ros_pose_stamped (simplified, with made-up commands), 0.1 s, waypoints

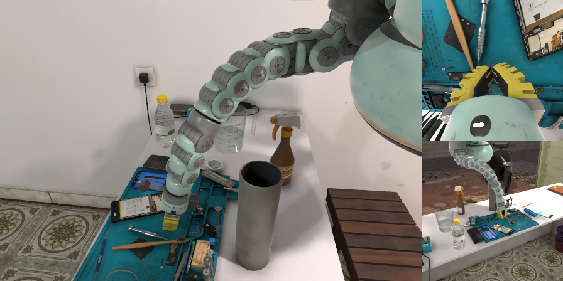R 290 447 43, 9 22 -97, 93 -37 0, 0. Camera -263 555 673, 77 -32 -55, -39 -92 -1
pose: {position: {x: 0.2904, y: 0.4466, z: 0.0430}, orientation: {x: -0.823, y: -0.555, z: -0.101, w: 0.068}}
gripper: {position: 0.0000}

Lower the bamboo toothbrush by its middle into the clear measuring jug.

pose: {position: {x: 0.2816, y: 0.4484, z: 0.0253}, orientation: {x: -0.823, y: -0.555, z: -0.095, w: 0.067}}
gripper: {position: 0.0008}
